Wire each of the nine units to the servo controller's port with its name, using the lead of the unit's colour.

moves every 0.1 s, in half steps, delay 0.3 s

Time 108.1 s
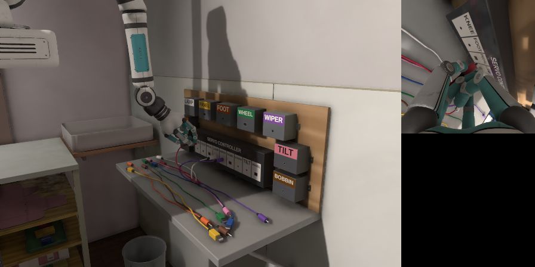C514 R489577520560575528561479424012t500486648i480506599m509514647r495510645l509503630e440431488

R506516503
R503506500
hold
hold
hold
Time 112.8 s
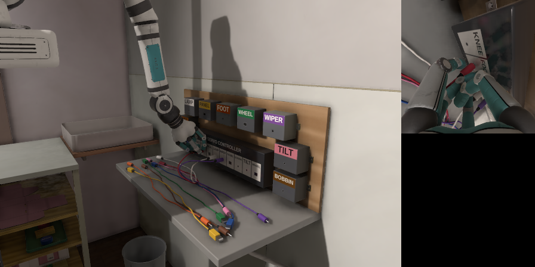C514 R496585526551579533572481433023t500477649i480506599m512516647r491513645l509503630e445437486

hold
Rt500503499m501501501
Rt500501500
hold
hold
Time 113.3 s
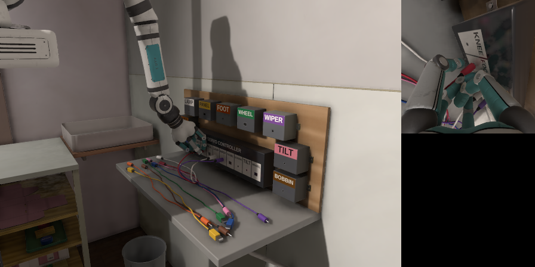C514 R496585526551579533572481433027t500477648i480506599m512516646r488517645l509503630e445437486

R499500499506510503500t500499501m500500501
R496502498511520509500t500499500m500499500
R496504498514524512500t500501500r500500501
R496504498514524512500t500503499m500499499r500499501
R496504498512524510500t500504499
R496504498511522509500t500504499r500499501
R497502497508514506500
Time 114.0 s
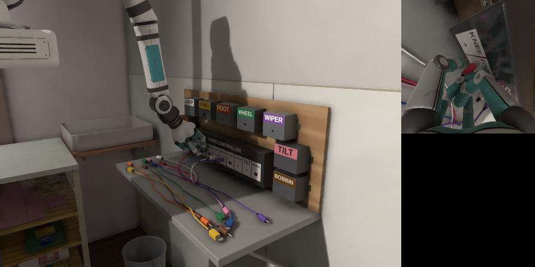C514 R495586527551580532562491422027t500477648i480506599m512516647r488517645l509503630e445437486

hold
R500498497
hold
Rt500504501m498498500r502497500
Rt500509496r504494497
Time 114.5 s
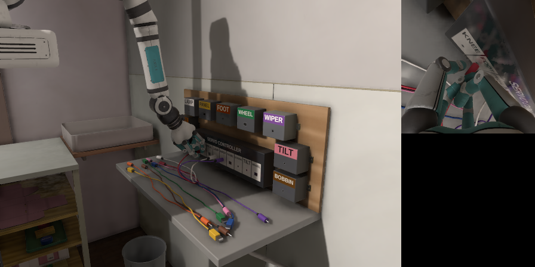C514 R495587527550581531552500415024t500482647i480506599m512516647r488517647l509503630e444438487

Rt500512494m498498500
Rt500513492m498498500r504494497
Rt500512492m497498500r504495496
Rt500512492l499499501
Rm497498500r504493496l498499501
Rm498497500
